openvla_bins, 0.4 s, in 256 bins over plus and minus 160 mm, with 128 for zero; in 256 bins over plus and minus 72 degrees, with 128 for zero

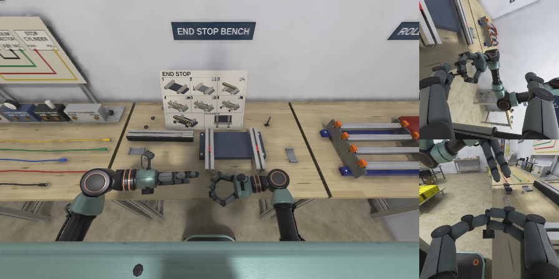R 3 184 579, -97 17 15, -5 -81 58, 2, tips 0 -11 129, 12 8 131, -12 7 131. L -63 113 486, 96 1 29, 28 -29 -92, 126, tips 0 75 145, 12 -74 147, -12 -74 147. Base. Head 0 54. Camera 1539, 0 -58 -81

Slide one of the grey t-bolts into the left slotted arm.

129 129 127 128 128 128 0 128 128 128 128 128 128 128 128 128 129 129 127 128 128 128 255 128 128 128 128 128 128 128 128 128 139 136 129 128 128
